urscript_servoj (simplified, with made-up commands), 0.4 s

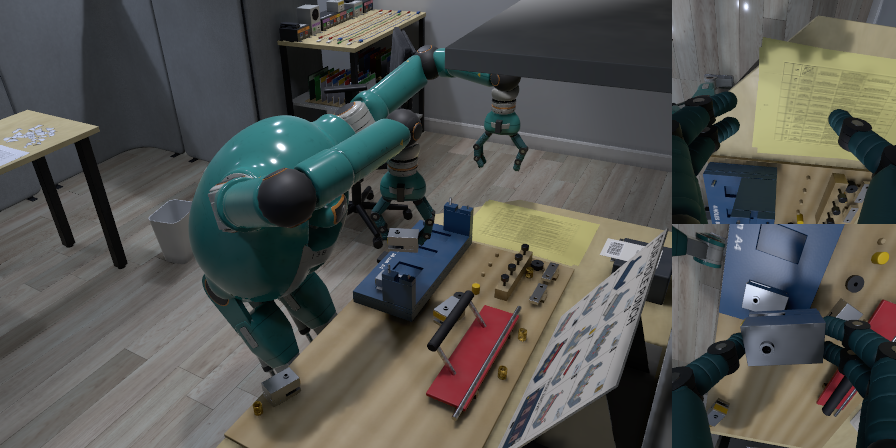R joints 139 62 -80 116 119 -91 64, 394 -78 187, 0 -1 -100, 93 36 0, 56, tips 0 -37 145, 12 36 146, -12 36 147. L joints 141 108 -102 112 -72 93 36, 427 404 145, 0 -1 -100, 100 7 0, 75, tips 0 46 145, 12 -46 146, -12 -46 146. Torso joints 373. Base. Camera 886 -1003 852, -50 70 -52, 84 54 -7
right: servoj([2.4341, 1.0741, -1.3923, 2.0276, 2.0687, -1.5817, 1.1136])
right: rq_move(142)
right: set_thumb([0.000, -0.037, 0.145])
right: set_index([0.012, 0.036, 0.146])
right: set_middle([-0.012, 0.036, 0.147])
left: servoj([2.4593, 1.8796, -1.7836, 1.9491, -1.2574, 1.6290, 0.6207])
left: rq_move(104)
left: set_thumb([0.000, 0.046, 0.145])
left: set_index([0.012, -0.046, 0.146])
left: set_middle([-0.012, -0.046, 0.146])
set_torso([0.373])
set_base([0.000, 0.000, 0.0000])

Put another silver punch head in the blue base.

right: servoj([2.4313, 0.8684, -1.4974, 2.0632, 1.9779, -1.3951, 1.6206])
right: rq_move(172)
right: set_thumb([0.000, -0.011, 0.139])
right: set_index([0.012, 0.016, 0.143])
right: set_middle([-0.012, 0.017, 0.143])
left: servoj([2.4584, 1.8793, -1.7844, 1.9497, -1.2573, 1.6270, 0.6211])
left: rq_move(103)
set_base([0.000, 0.000, 0.0001])
